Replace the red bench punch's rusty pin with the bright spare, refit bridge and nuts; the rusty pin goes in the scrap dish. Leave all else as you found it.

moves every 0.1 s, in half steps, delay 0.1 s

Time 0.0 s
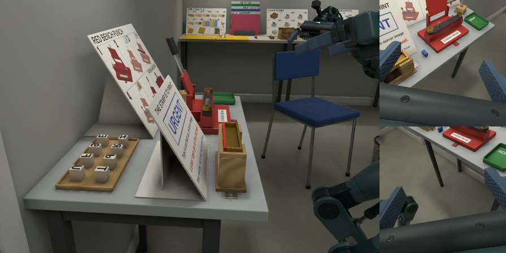C522 R601537536442540429422498562110e691563573 L565525410441542569578509562110e611569342

hold
B505498503
B516493511
B531487522
B544482530
B549480533
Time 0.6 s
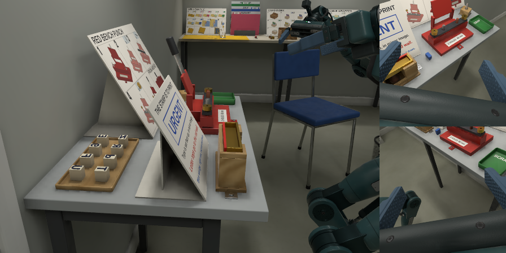C522 R587537539446540426419498558110e675563580 L558524411437542565575509566110e607569346

B548480533
B540483528
B527489519
hold
hold
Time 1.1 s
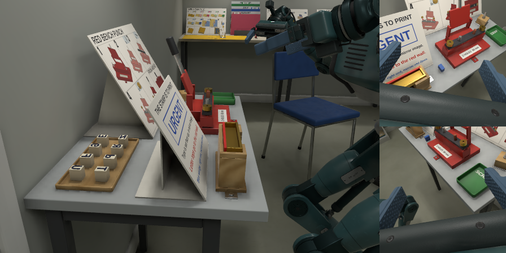C522 R563537542453540421414498551110e648563591 L545525412432542560569509572110e599569351

hold
hold
hold
hold
R491502491502506495460 L494504507497500497460
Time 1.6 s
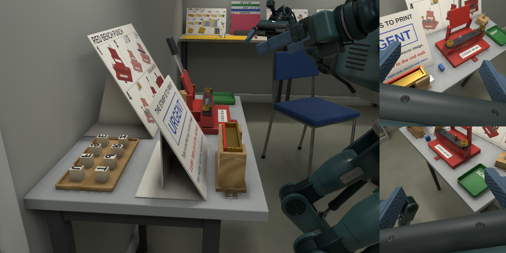C522 R565537542452540422414498551110e649563590 L546525412432542560569509572110e600569351

R480506480503516488460 L488510517494500492460
R465510466503528477460 L476520530488498483460
R452514456503540468460 L470528540483498477460e461428476
R443518447506548460460 L464534547479498472460e431432498
R440518440507552457460 L460536551478498471460e409444526
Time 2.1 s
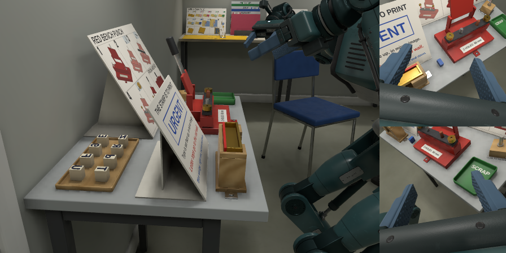C522 R556539534445551435429511569072e646553595 L541529419438556554569508572077e595559347

R442518441505552458468 L460536553478498471463e406454540
R446518448506552460500 L466534551479498472500e418454542
R447516451507550462500e387328468 L468532550479498472500e428448539
R444516444507554457500e364354438 L462534552478498471500e433440546
R441518437505558454500e351376409 L459536556475498470500e432434553
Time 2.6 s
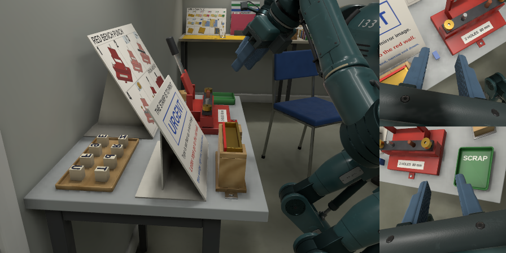C522 R539544518447578467480526594036e615501596 L530539434457582537569504572036e570543358

R437518430506560451500e354392382 L457538559474498466500e434430563
R439518429509560452500e367424371 L458538558474498466500e439428569
R453516445507548462500e401462393 L466530546479500472500e457444559
R467514462505536472500e433486425 L475522531485500481500e470462546
R475510474503528479500e443520456 L481516522489500485500e479476536
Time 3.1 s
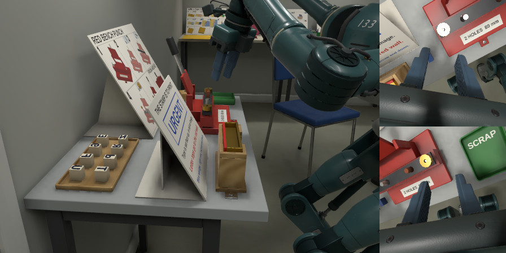C522 R526549504469595490531520593036e587485572 L521548446479596518569502572036e558529372

R479510477502524481500e431576479 L482516519490500487500e483478534
R480508485501518487500e437600496 L484516518490498487500e484480532
R489504496499510494500e465568500 L492508510e491488519
L500500504499500498500
hold
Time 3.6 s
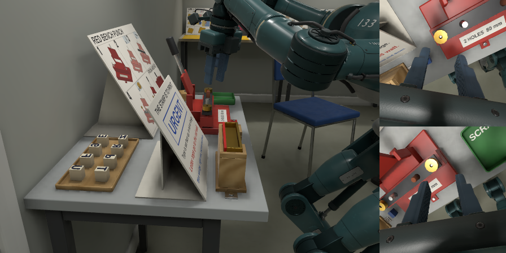C522 R522551500481598495547514587036e573499566 L518551450488599510569501573036e554524380

hold
hold
R500500504501500502500
R499496512503502501500
R497492523503504503500
R496486535506506504500e519480513
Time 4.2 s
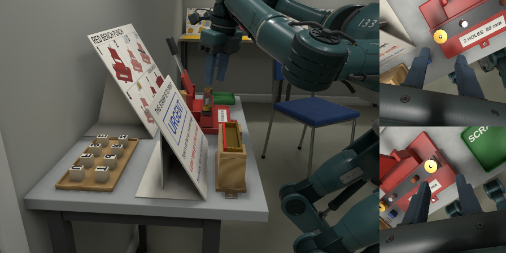C522 R522550501480598496548513587036e574499567 L518551449488599510569501573036e554524380

R495482548507508506500e526474519
R497478556508510507500e532472523
R498476569510512507500e538472527
R502470576510514507500e544472529
R505466583510516508500e552472533
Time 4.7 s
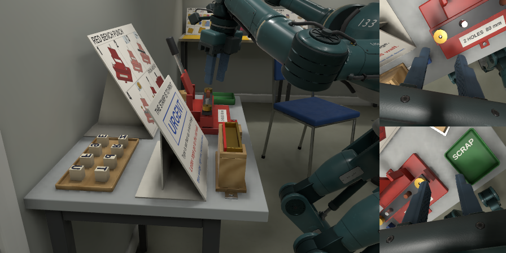C522 R521545516474597505555510583036e583492573 L518551449488599510569501573036e554524380

R511466592509518509500e560472536
R515466596508520507500e566476538
R522466598506520508500e570480538
R529468599503522507500e577486540
R537472597501522506500e580496541
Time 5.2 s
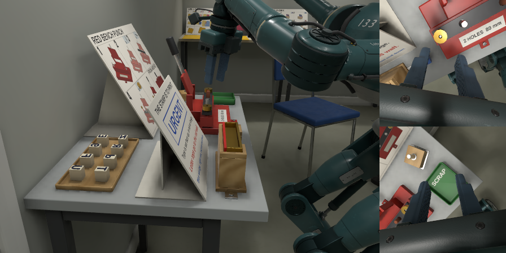C522 R525536538469594515566510574036e597487581 L518551449488599510569501573036e554524380

R543480590498522505500e579504539
R547486584496520506500e581514538
R549494574492518506500e578524537
R550504563488516503500e573534535
R549512550486512502500e567542531
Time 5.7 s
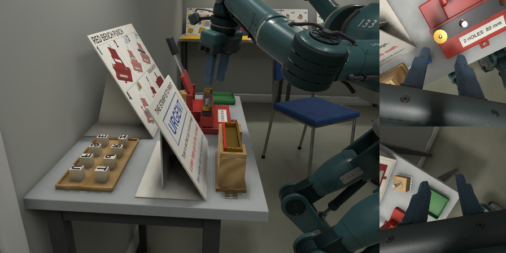C522 R538532562466593517579518559036e622491593 L518551449488599510569501573036e554524380

R546520534484510503500e559550528
R541524519481506502500e549556526
R535528504481502502500e537562523
R528530489481498502500e526564519
R522530477479494503500e518568516
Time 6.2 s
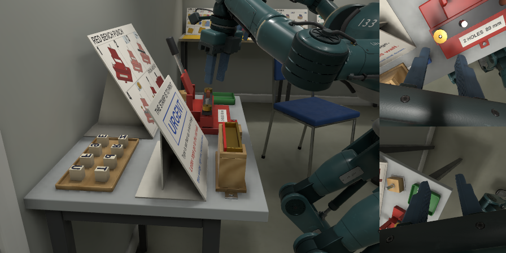C522 R549538568464593504581529551036e634507599 L518551450488599510569501573036e554524380

R517528466479490503500e508566512
R511526457481486502500e495562509
R507522448484484503500e485558507
R505518443484482503500e479554503
R504514441486480504500e472550502
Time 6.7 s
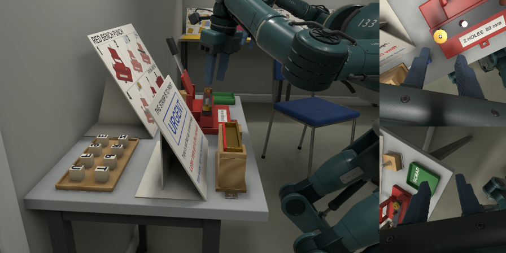C522 R552544557462591484574540554036e633524602 L518551449488599510569501573036e554524380

R503508439488480503500e469544499 Le501498502
R503504439491480504500e466538498
R505502443493480503500e468530497
R506502449495480504500e466526493
R505498452495482504500e472518495 L498498501
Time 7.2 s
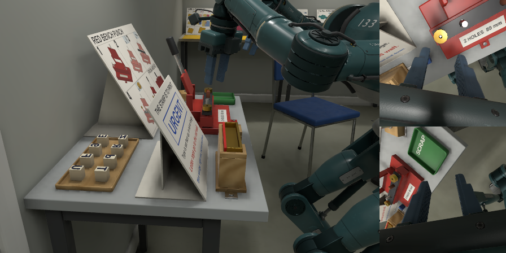C522 R553546542463588469562548562036e624533601 L518551449488599510569501573036e554524380

R503498459497486503500e471512494
R503498468497488503500e478512495
R504500474498490501500e483508497
R504498480498492501500e488504497
R501498488e493502499
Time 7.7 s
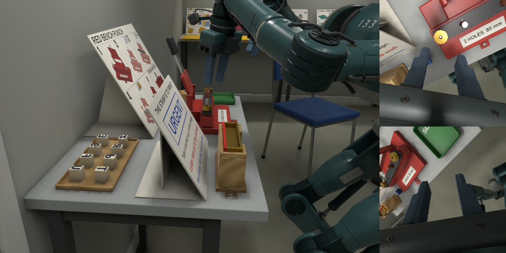C522 R554546532465586463553551568036e618536600 L518551450488599510569501573036e554524380

R500500496500498500500
hold
hold
R492502493502500499500 Le500490500
R484502483505500496500 L500502500499500498500
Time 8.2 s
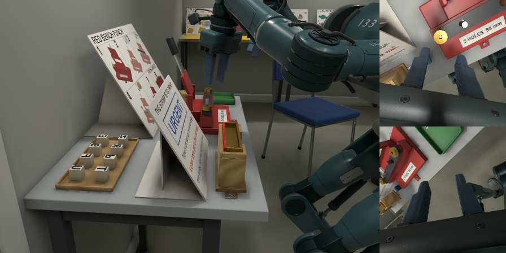C522 R554546531466586463552551569036e616537599 L518551450488599510569501573036e554524380

R469506470507502492500 L496504500498500496500e502480499
R457508458511504491500 L496506502496500495500e501478502
R447510445514504487500e387498444 L495506502496500495500
R439510438517504484500e391466439 L495508502496500495500
R435512435519504483500e406446442 L495506502496500495500
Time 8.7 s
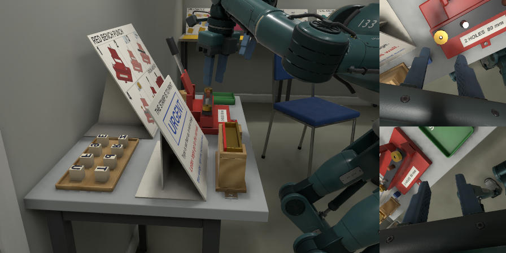C522 R543548521474592471557539572036e589538587 L517552450491599507569501573036e554520382

R437512434519504485500e415440438 L495508502495500494500e495494513
R435512435518504485500e425438431 L495508502497500493500e498488510
R436512437517504484500e430442424 L495506502498500495500e498484510
R440514440517506484500e439450418 L494506501496500495500e502490504
R443516442517506484500e446456415 L495506502496500495500e497496512
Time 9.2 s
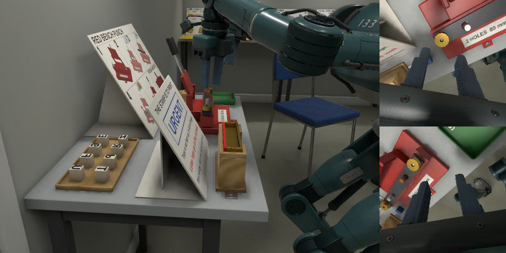C522 R526551504488599488565517575036e569523568 L515554451496600504569500573036e553518385

R451518454514504487500e458466422 L495508502496498495500
R459516464510502489500e470474434 L495506502496500495500
R473514475507502492500e480484450 L496504502
R482508484506502495500e490488469 L498502501499500498500
R492504493e495492485
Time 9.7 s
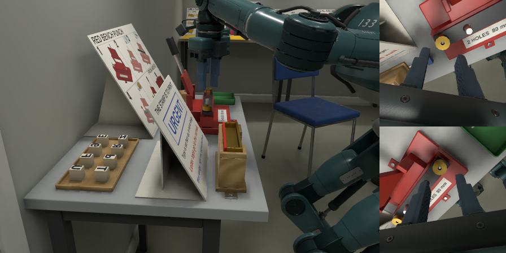C522 R516555495499600500568501573036e561516552 L514556451500600500569500573036e552518388

hold
hold
hold
R498506501499508498500 L500506500500512500500
R498512501499520498500 L500514500500526500500
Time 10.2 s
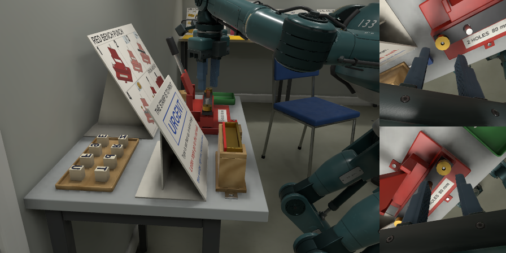C522 R515556494500600500570500572036e561516552 L514556451500600501571500571036e552518388

R500524500500536500500 L500524500500548500500
R501532502499550503500 L500530500500568500500
R501540502498562501500 L500538500500586500500
R501542502500572500500 L500542500500598500500
R500540500500576500500 L499540498501604502500
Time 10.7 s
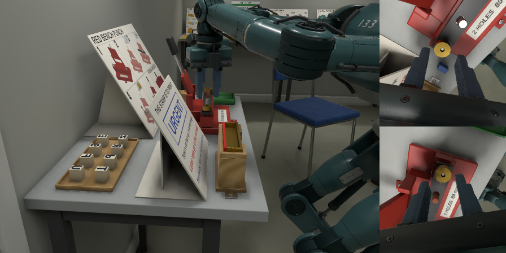C522 R515564495500600500595500532036e561520553 L514564451500600500599500515036e552523387

R500536500500578500500 L499534498501604502500
R500528500500570500500 L500526500500594500500
R500520500500558500500 L500520500500582500500
R500512500500542500500 L500512500500560500500
R500508500500528500479 L500506500500538500479
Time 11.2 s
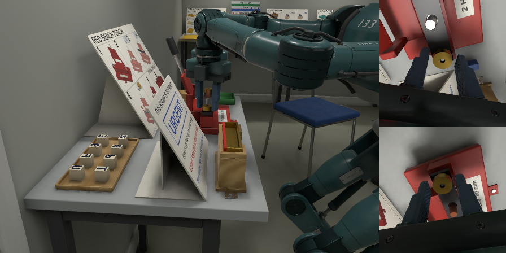C522 R515571495500600500597500476036e561523554 L514571451500600500581500441036e552526386

R500502500500514500500 L500502500500518500500
hold
hold
hold
L500500500500500500500
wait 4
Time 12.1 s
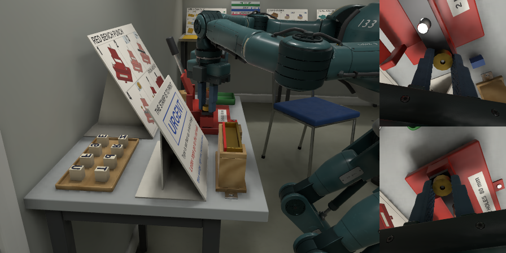C522 R515571495500600500595500470024e561524554 L514571451500600500576500434024e552526386

hold
R502498499
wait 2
R502498499500462500500 L500500500500462500500
R502498499500422500500 L500500500500422500500
R500498500500398500500 L500500500500398500500
R500498500500390500500 L500500500500390500500
R500498500500386500500 L500500500500386500500
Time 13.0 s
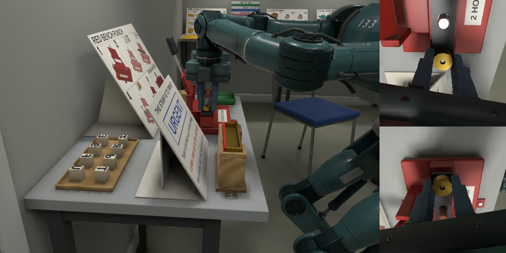C522 R515571495500600500594500535024e561524554 L514571451500600500600500494024e552526386

R500498500500384500500 L500500500499384498500
R499498498500386500500 L500500500499384498500
R497498499500384500500 L500500500499384498500
R497498499500384500500 L500500500500384500500
R497498497500382500500 L500500500500384500500
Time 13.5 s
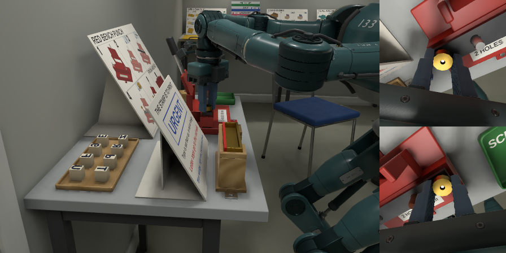C522 R515571495500600500527500596024e561524554 L514571451500600500564500577024e552527386

R498498496500384500500 L500500500500384500500
R498498496500386500500 L500500500502386499500
R498498496500384500500 L500500500502384499500
R498498496500382500500 L500500500502382499500e498492501
R500498496500384500500 L500500500502384499500
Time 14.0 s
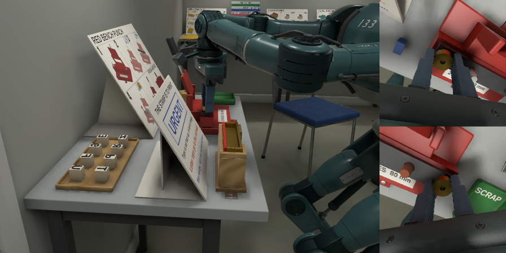C522 R515571495500600500424500564023e561524554 L514571451500600500455500590024e552527386

R500498496500384500500 L500500500502384499500
R500498496500384500500 L500500500502386499500
R500498496500384500500 L500500500500386500500
R500498496499392498500 L500500500500392500500
R500498496499412498513 L500500500500412500511
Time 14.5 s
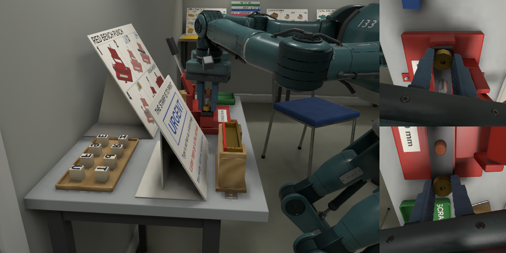C522 R515571495500600500405500469023e561524554 L514571451500600500400500509024e552527386

R500498496500480500500 L502500499500480500500
R501498497500552500500 L501500497500552500500
R500500500500596500500 L499500498500596500500
R500500500499612498500e499496498 L500500500500612500500
R500502500500616500500 L500500500500616500500
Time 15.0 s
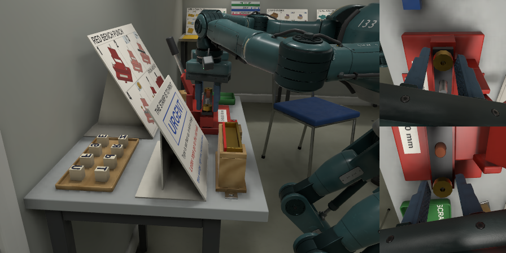C522 R515571494500600500400500498036e561524554 L514571451500600500407500538035e552527386

R500500500500616500500 L500500500500616500500
R500500500500616500500 L500500500500616500500
R500500500500616500500 L500500500500616500500
R501500502500616500500 L500500500500616500500
R500500500500616500500 L500500500500616500500
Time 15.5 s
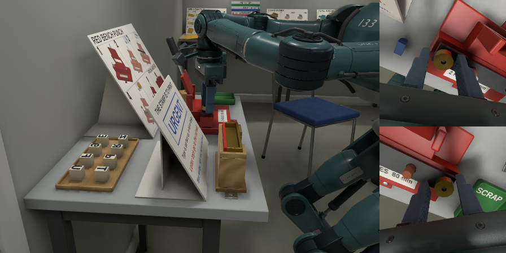C522 R515571494500600500457500590036e561524553 L514571451500600500496500600035e552526386

R500500500500616500500 L500498500501616502500
R502500499500616500500 L500500500501616502500
R500500500501616502500 L500500500500616500500
R500500500501616502500 L500500500500616500500
R500500500500616500500 L500500500500616500500
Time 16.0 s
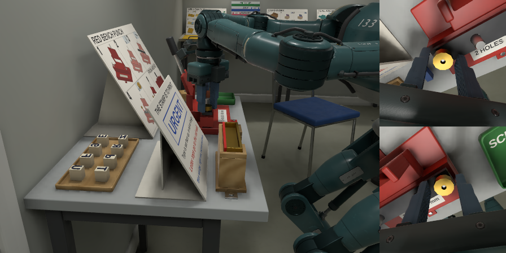C522 R515571494500600500548500588036e561524554 L514571451500600500579500562035e552526386

R500500500500616500500e500496500 L500500500500616500500
R500500500500616500500 L500500500500616500500
R500500500500614500500 L500500500500614500500
R500502500500608500500 L500502500500608500500
R500500500500588500481 L500500500500588500481
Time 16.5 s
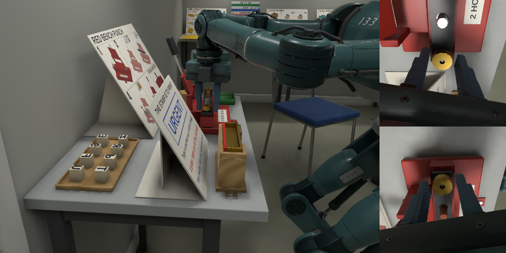C522 R515571494500600500600500495036e561524553 L514571451500600500590500456035e552525386

R500500500500520500500 L500498500500520500500
R500500500500448500500 L500498500500448500500
R500500500500404500500 L500498500500404500500
R500500500500390500500 L500498500500390500500
R500500500500386500500 L500498500500384500492
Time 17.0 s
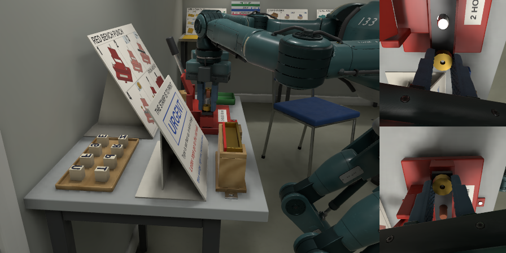C522 R515571495500600500594500535024e561524554 L514571451500600500600500494023e552525386

R500500500500384500490 L500498500500384500500
R498500501500384500500 L502498499500386500500
R497500499500384500500 L502498499500384500500
R497500499500386500500 L502498499502384499500
R497500497500384500500 L502498499502384499500
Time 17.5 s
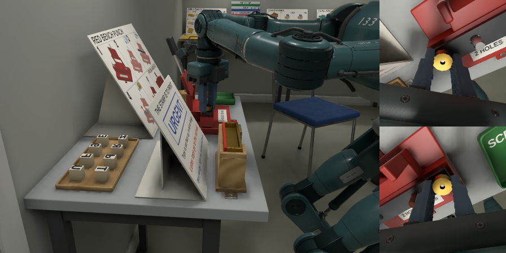C522 R516571495500600500528500596024e561524554 L514571451500600500564500577023e552526386

R497500497500384500500 L500498500502384499500
R497500497500384500500 L500498500501384497500
R496500495498384501500 L500498500501384497500
R498500495498384501500 L502498499502384499500
R498500495498384501500 L502498499500384500500
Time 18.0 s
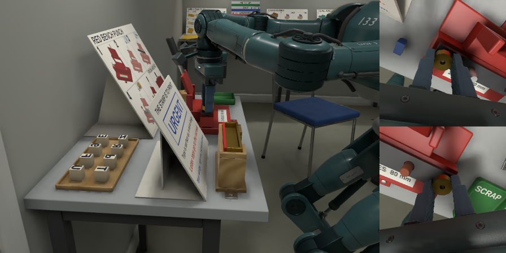C522 R515571495501600501424500565024e561524554 L514571451500600500456500590023e552527386

R498500495498384501500 L502498499500384500500
R500500496498382501500 L500498500500384500500
R500500496498386501500 L500498500502386499500
R500500496498392501500 L500498500502392499500
R500500496499404498500 L502498499502404499500e499494498
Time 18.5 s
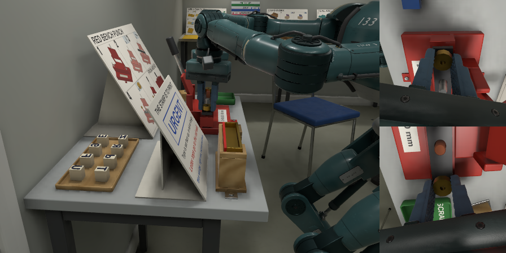C522 R515571495500600501405500469023e561524554 L514571451500600500400500509023e552528387

R500500496499440498500e498500496 L500498500500442500500
L500498500499478498500
R500500496498496501500
hold
hold
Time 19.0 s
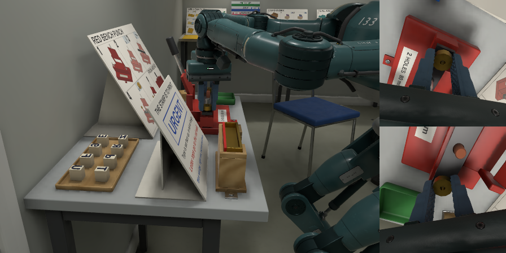C522 R515571495500600500416500445023e561524554 L514571451500600500401500483023e552526386

hold
hold
L502498499
hold
hold
R500500500500500500500
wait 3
R501500497498540501513 L502496499500538500513
R502500495498580501500 L502496499500578500500
R500500496500604500500 L502498499500602500500
R500500500500610500500 L500502500500610500500
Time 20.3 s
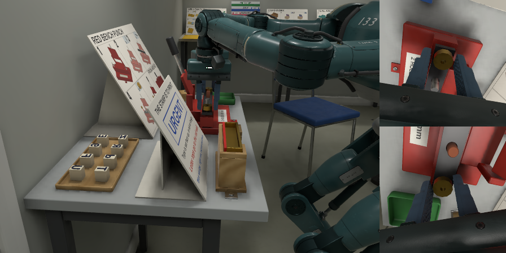C522 R515571495500600500405500469034e561524554 L514570451499600500400499510036e552526386

R501500502500614500500 L500502500500614500500
R501500502500616500500 L500500500500616500500
R500500500500616500500 L500500500500616500500
R499500498500616500500 L500500500500618500500
R500500500500614500500 L500500500500616500500
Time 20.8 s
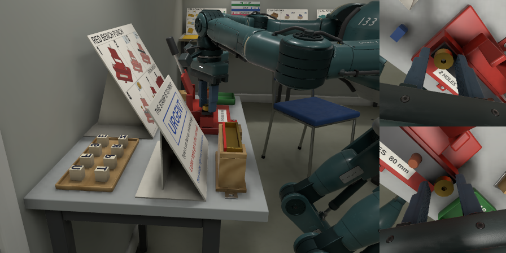C522 R515571495500600500432500573036e561524554 L514570451500600500466500594036e552525386

R500500500500616500500 L500500500500614500500
R500500500501616502500 L500500500500616500500
R500500500501616502500 L500500500501616502500
R500500500500614500500 L500500500501616502500
R500500500498616501500 L499500498500616500500
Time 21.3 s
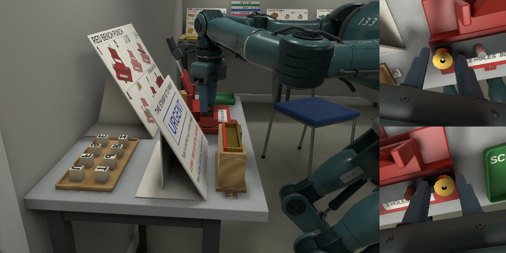C522 R515571494500600500528500596036e561525554 L514570451500600500564500577036e552525386

R500500500498616501500 L500500500500616500500
R500500500500616500500 L500500500500616500500
R500500500500616500500 L500500500500616500500
R500500500500616500500 L500500500500614500500
R500500500500608500500 L500500500500608500500
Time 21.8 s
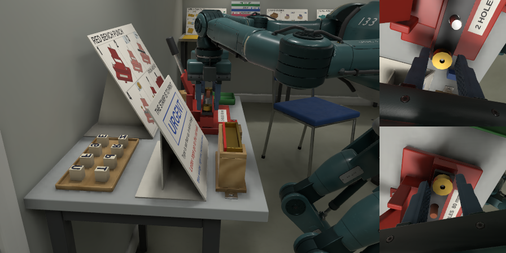C522 R515571494500600500594500534036e561525554 L514570451500600500600500494036e552525386

R500500500500588500481 L500500500501588502481
R500500500500520500500 L500500500500520500500
R500500500500448500500 L500500500500448500500
R502500499500402500500 L502500499499404498500
R502500499500388500500 L502500499500388500500
